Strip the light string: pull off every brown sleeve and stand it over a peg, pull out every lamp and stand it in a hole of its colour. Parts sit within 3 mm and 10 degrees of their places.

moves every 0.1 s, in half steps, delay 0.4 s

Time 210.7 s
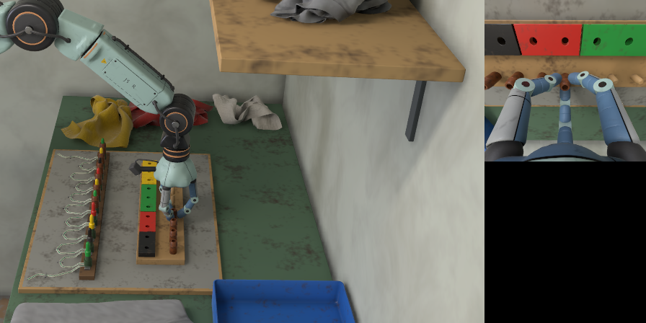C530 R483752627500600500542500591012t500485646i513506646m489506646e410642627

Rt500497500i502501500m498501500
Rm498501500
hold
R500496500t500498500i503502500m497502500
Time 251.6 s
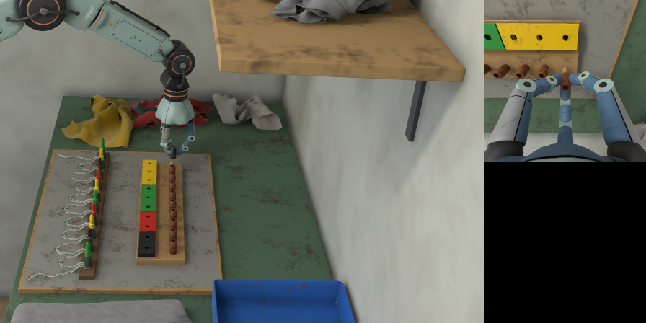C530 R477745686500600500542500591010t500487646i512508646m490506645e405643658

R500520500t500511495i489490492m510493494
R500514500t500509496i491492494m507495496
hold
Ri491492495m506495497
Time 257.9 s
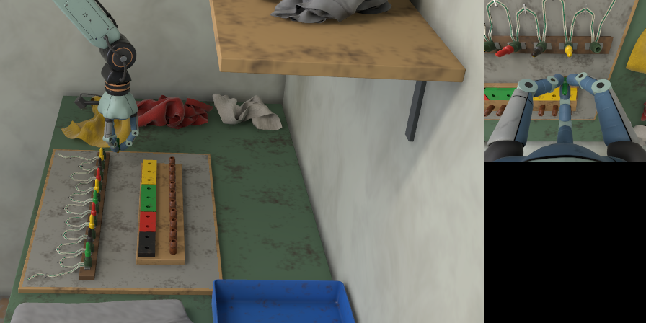C530 R444741678500600500542500591006t500489646i510505646m490505646e388615654

R549512445i483491489
R535512461
R520508477
hold
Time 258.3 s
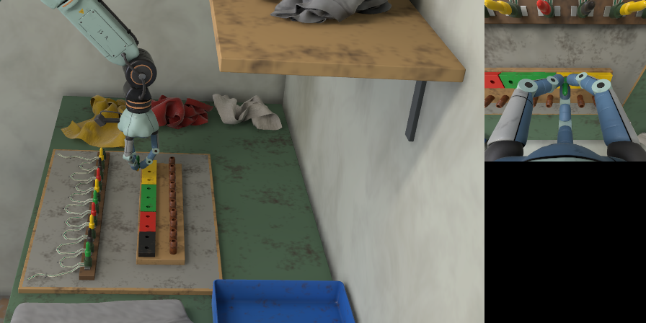C530 R459743662499600500542500591006t500489646i510505646m490505646e396621646

R502500498
hold
hold
R500510502t500512494i485492491m515491491
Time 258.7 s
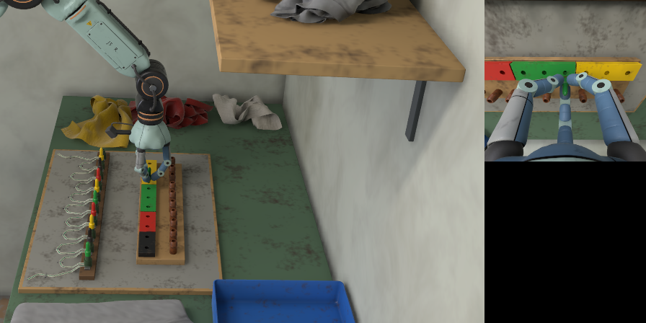C530 R465745655500600500542500591006t500489646i510506646m490505646e400626642

R498520502t500510495i487493492m514492492
R498524500t500509495i488494493m512493493
R500520500t500508496i489494494m512493494
R502516500i490495494m511493494
R500510500m511494494
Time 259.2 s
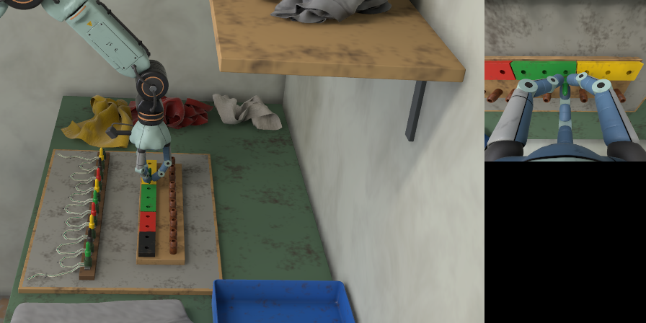C530 R465746655500600500542500591006t500489646i510506646m490505646e401627642

Rt500508496i491495495m510494494
R500502500t500507496
hold
R500500500
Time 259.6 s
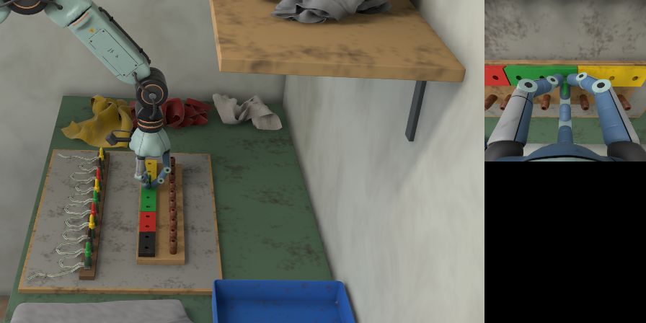C530 R465751655500600500542500591007t500489646i510506646m490506647e402629642

Rt500505497i493496496m507496496
Rt500502499i498499499m502499499
Rt500499500i501501500m499501500
Rt500497500i503502500m498501500
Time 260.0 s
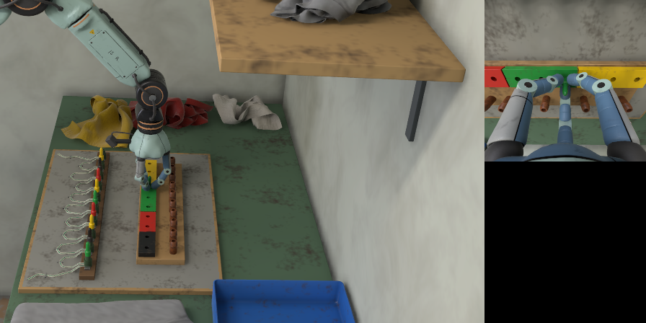C530 R465751655500600500542500591007t500489646i510506646m490506647e402630642

Ri502501500m498501500
hold
R500498500t500497500i502501500m496502500
R500482500
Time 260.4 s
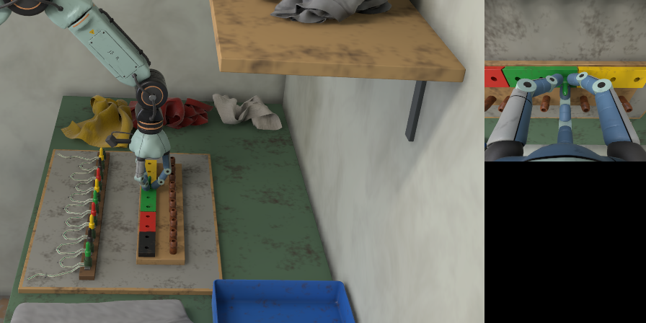C530 R465751655500600500542500591009t500488646i511506646m489506647e402630642

R500466500t500498501
R500456500t500499501i502501501
R496460501
R482472513
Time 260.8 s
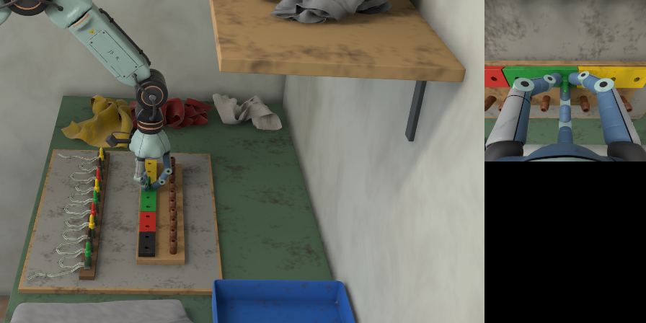C530 R465751655500600500542500591014t500485646i513507646m487507647e402630642

R465484529
R444488546
R426490559
R419490564
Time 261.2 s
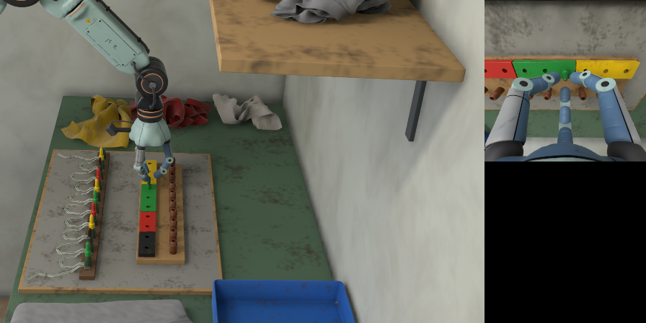C530 R465743655500600500542500591019t500483647i515508647m484509647e399624642

R421490562
R426492559
R430492554
R449498540
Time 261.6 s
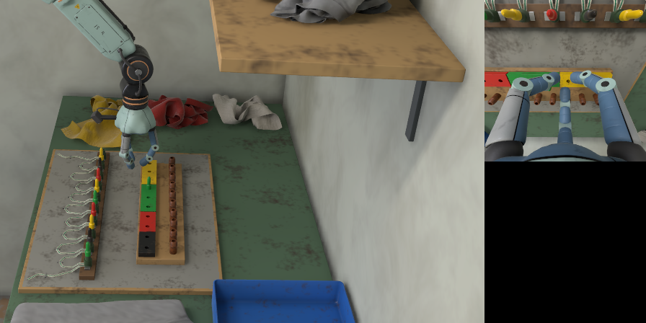C530 R453740664500600500542500591020t500482647i516509647m484509647e393617646

R465506527
R484508514
hold
hold
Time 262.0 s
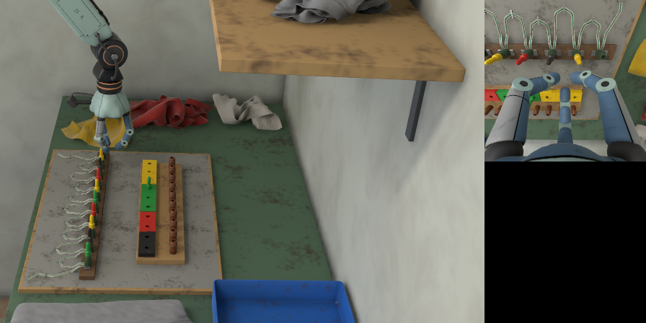C530 R437738676501600499542500591020t500482647i516509647m484509647e384610652

hold
R500512500
R500524502
R500536502
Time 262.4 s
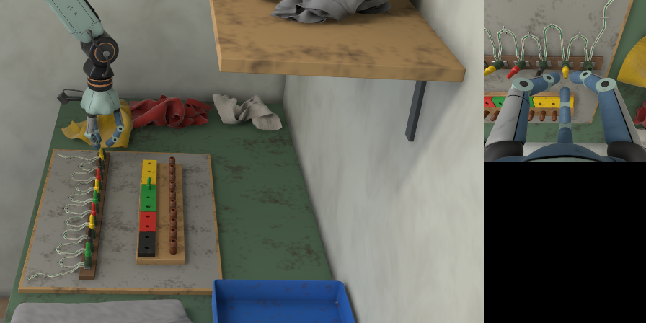C530 R432739680500600500542500591020t500482647i516509647m484509647e383609654

R500540500t500506500i495498500m505497500
R500534500
R500522500t500506500i495497500
R500510500t500504500i495497500m505497500
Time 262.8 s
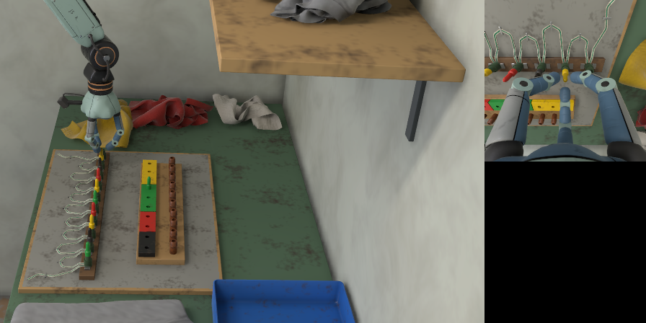C530 R432742680500600500542500591020t500482647i516509647m484509647e384611655

Rt500500499i495497500m505497500
Rt500506497i494496496m506497496
Rt500514492i484491489m516491489
Rt500522488i476486481m524487481
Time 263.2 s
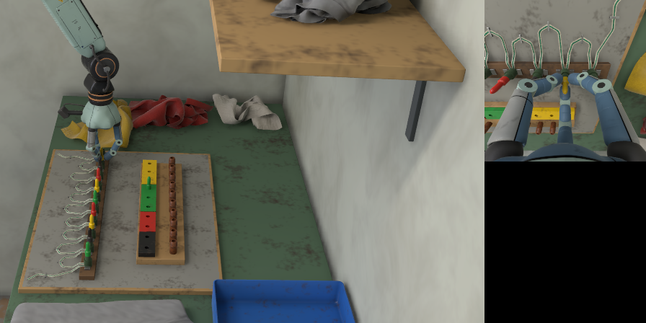C530 R432748680500600500542500591010t500487647i511507647m488506647e387615657

Rt500522487i475485480m525486481
R500496500
R500492500
R500482500
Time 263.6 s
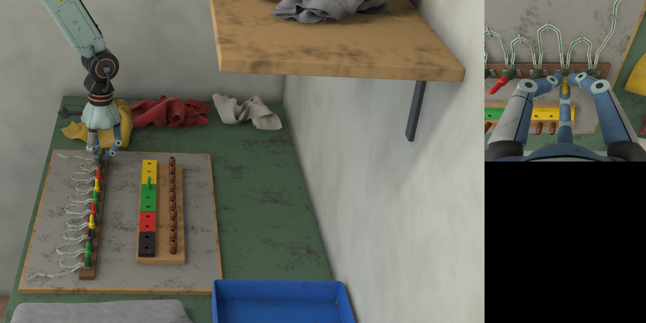C530 R432749680500600500542500591007t500488647i510506647m490505646e388615657

R500472500
R500464500
R502464500
R522470504
R546486505
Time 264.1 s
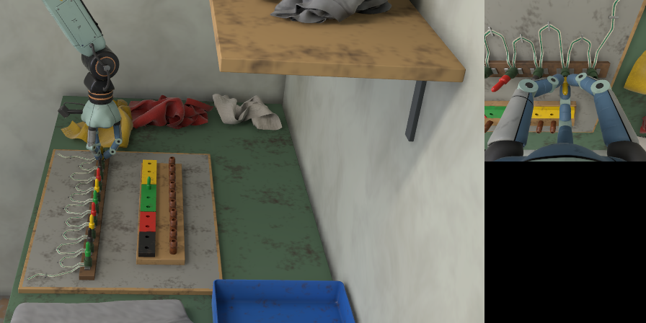C530 R432746680500600500542500591006t500489646i509506646m491505646e387614656

R573502510
R593514513
R595520513
R587520512
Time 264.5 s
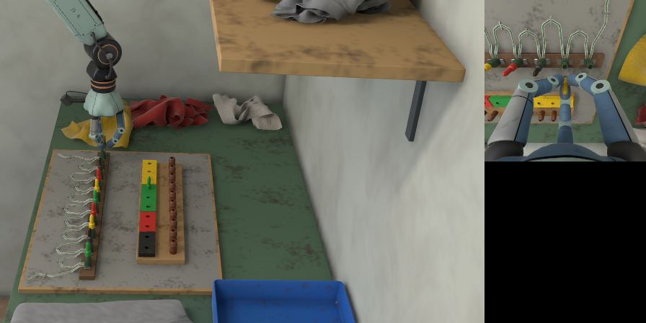C530 R435739681500600500542500591006t500489646i509506646m491505646e384611655

R565518509
R541518507
R520510503
R506502501
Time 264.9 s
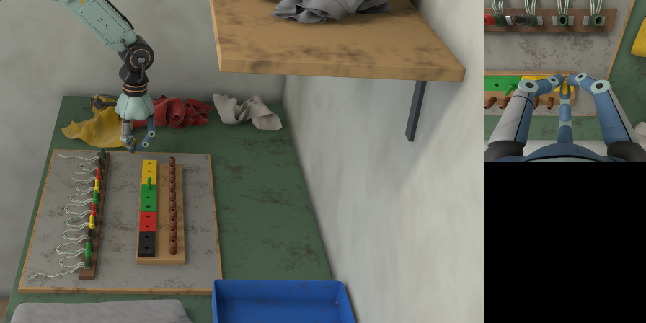C530 R455742684499600500542501591006t500489646i509506646m491505646e393622656

R500500500
hold
R500502500t500519489i478485483m523486483
R498510500t500517491i480487486m520487486
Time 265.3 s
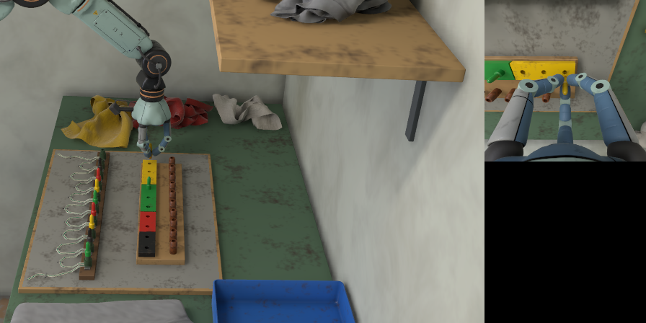C530 R463745685500600500542500591006t500489646i509506646m491505646e399631657

R498520498t500515492i482488487m518489488
R498522498t500514493i484489489m516490489
R500520500t500513493i485489490m515491490
R500516500i486490490
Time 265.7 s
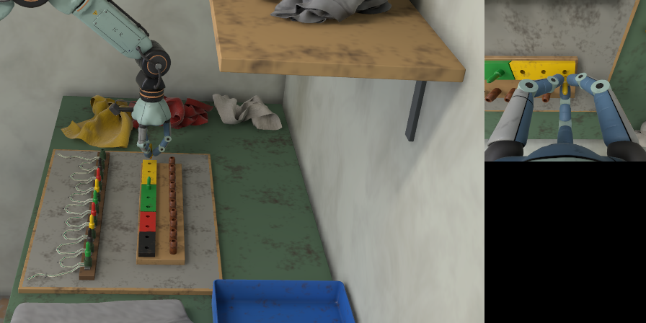C530 R463746685500600500542500591006t500489646i509506646m491505646e399631657

R500510500t500512494i486490491m514491491
R500504500i486491491
Rm513492492
Ri487491491
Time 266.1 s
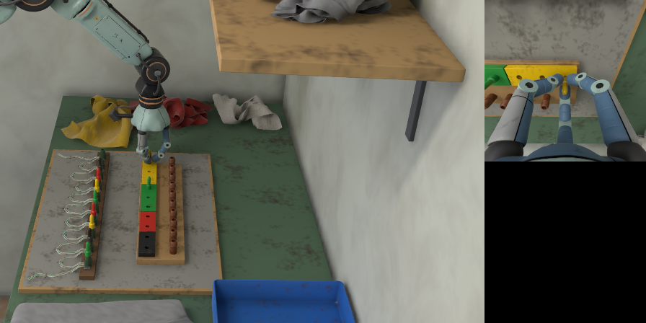C530 R462750684500600500542500591006t500489647i510505646m490505646e400633658

Rt500511494
Rt500509496i490493494m510494494
Rt500503499i496498498m503498498
Rt500499500i501501500m499500500
Rt500497500i503501500m497501500
Rt500496500i503501500m497501500
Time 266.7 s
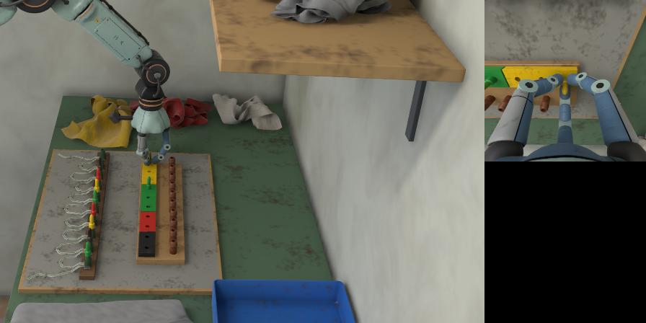C530 R462751684500600500542500591007t500489647i510506646m490505646e400634658

hold
Rm499501500
hold
R500498500t500498500i502501500m498502500
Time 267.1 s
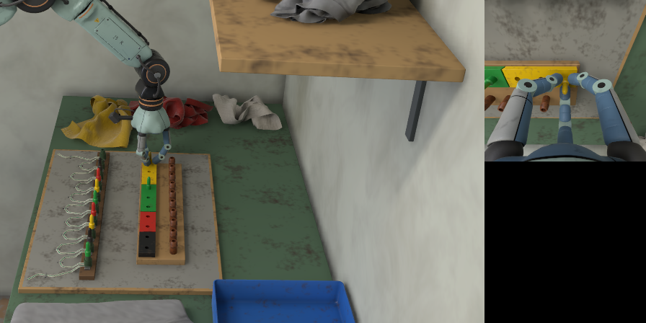C530 R462751684500600500542500591011t500486647i512507647m488506647e400634658

R500482500
R500466500i502501500
R500458500i501501500
R496460499
R483472491
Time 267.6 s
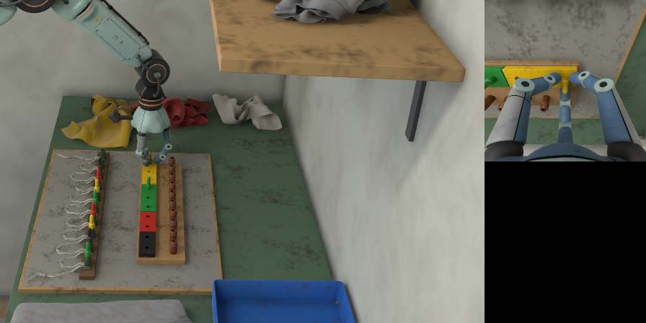C530 R462751684500600500542500591016t500483647i514508647m486508647e400634658

R470484483
R450488470
R435488461
R428490458
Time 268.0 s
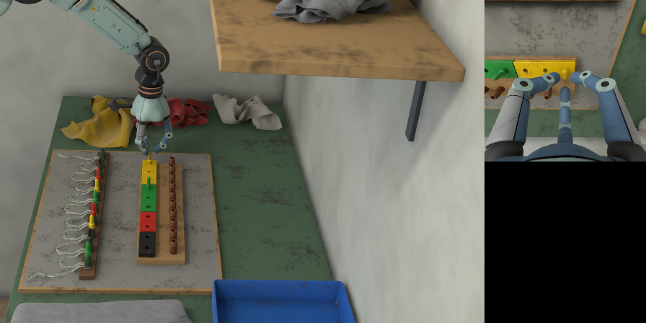C530 R462742684500600500542500591019t500483647i515509647m485509647e398629657

R429492460
R435490463
R441490466
R454500474
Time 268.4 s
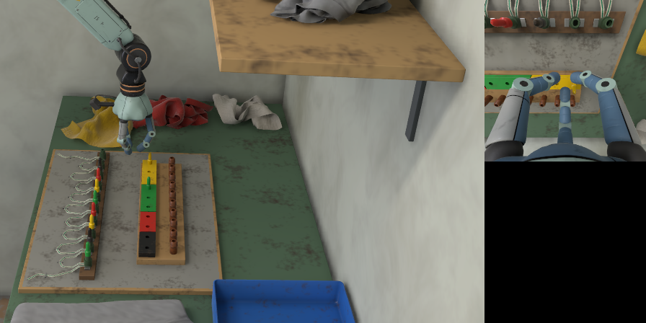C530 R450739677500600500542500591019t500483647i515509647m485509647e392619653

R470506483
R487506492
hold
hold
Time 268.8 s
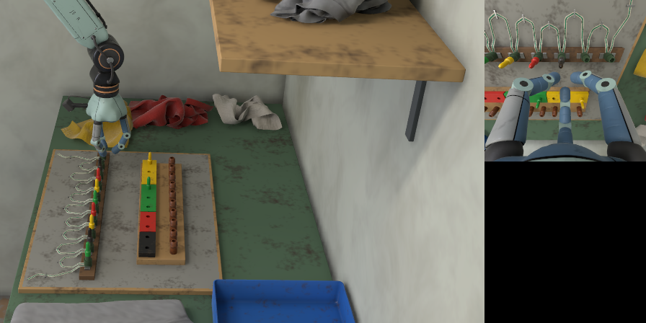C530 R436738669501600500542500591019t500483647i515509647m485509647e384609649

hold
R500512500
R498526500
R500536500
R500540500t500506500i495497500m504498500
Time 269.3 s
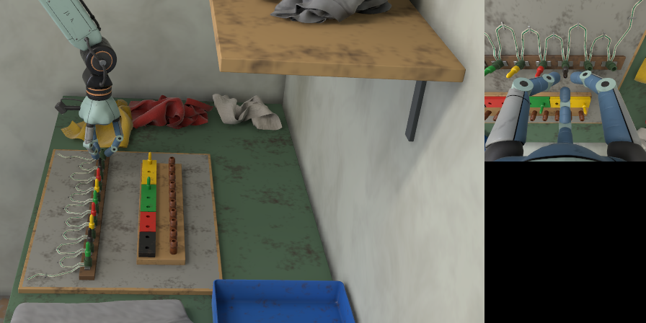C530 R433739668500600500542500591019t500483647i515509647m485509647e383608648

R500534500
R500522500t500506500m505498500
R500510500t500506500i495497500m505497500
Rt500501500i499499500m505497500
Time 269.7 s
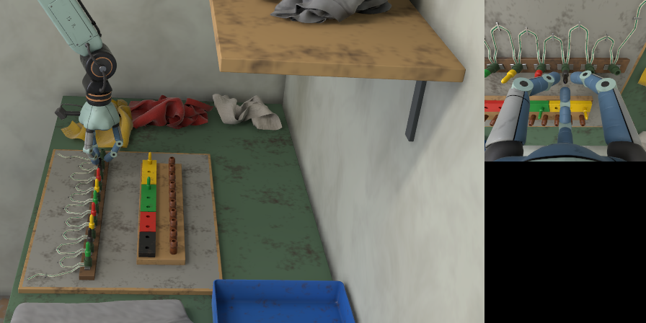C530 R433743668500600500542500591019t500483647i515509647m485509647e386610649

Rt500505498i495497497m504497498
Rt500512493i484491490m514492491
Rt500520488i476486482m523487482
Rt500520488
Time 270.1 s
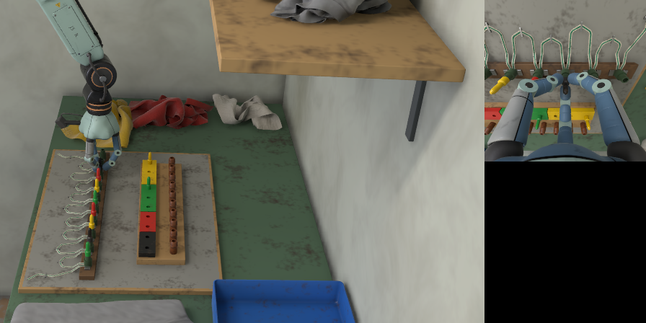C530 R433748668500600500542500591010t500488647i511507647m489507647e388613650

R500498500t500515491i481489487m518490488
R500492502
R500482502t500516491i480489486m519490487
R500472500t500518489i478487484m522488484
R500464500t500520488i475486482m524487482
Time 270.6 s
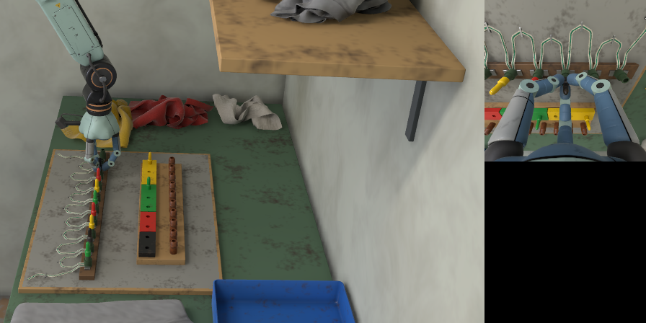C530 R433749668500600500542500591006t500490646i510506646m491505646e389614650

R501464496t500515492i481489488m518490488
R511472482
R523482461
R536492439i481489487
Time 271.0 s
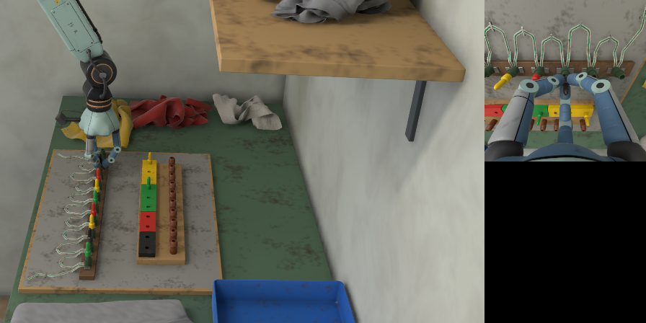C530 R433745668500600500542500591006t500490646i510506646m490505646e387611649

R545498420
R549504413
R550508415
R550508415m518491488
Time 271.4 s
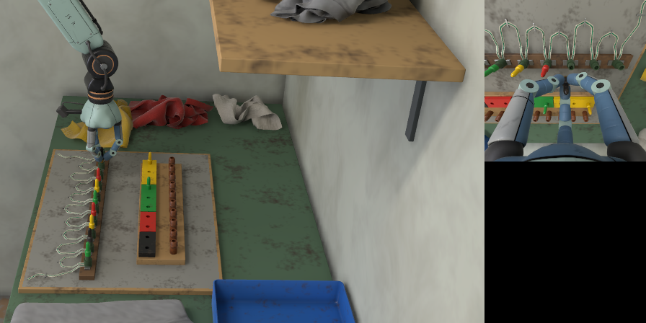C530 R436739664500600500542500591006t500490646i510506647m490505646e385608646

R548510415t500516491i479489486m519490487
R549510413t500515492i481489487m518491488
R548510415t500516491i479489486m519490487
R548510415t500514492i481489487m518491488
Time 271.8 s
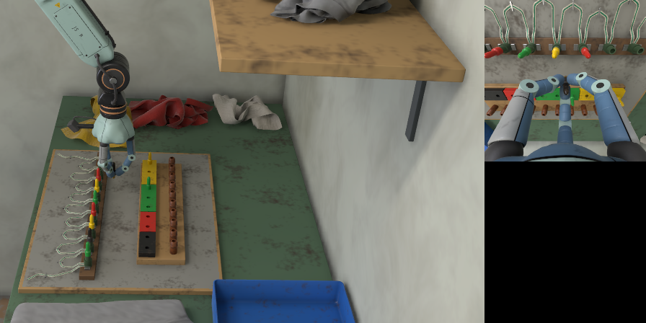C530 R446740646500600500542500591006t500490646i510506646m490505646e390612637

R548510415
R548510419t500515491i480488486m520490486
R542510428t500514492i481489487m518491488
R531510446t500515491i479489486m519490486
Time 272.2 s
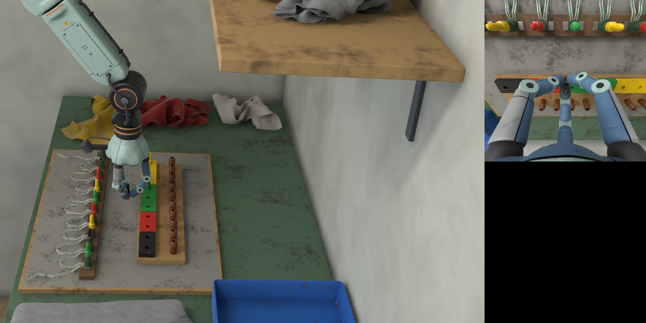C530 R457742627500600501542500591006t500490646i510506646m490506646e396618628

R520510465t500514492i480489487m518491488
R509506483
Ri481489487
R500500500
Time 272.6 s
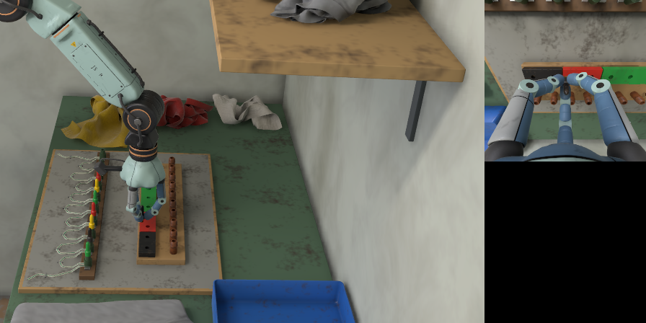C530 R467744609500600501542500591006t500490646i510506646m491506646e401626619

hold
R500502500t500513493i482490488m517491489
R500510502t500511494i484491490m515493491
R499520504t500510495i486492491m514494492
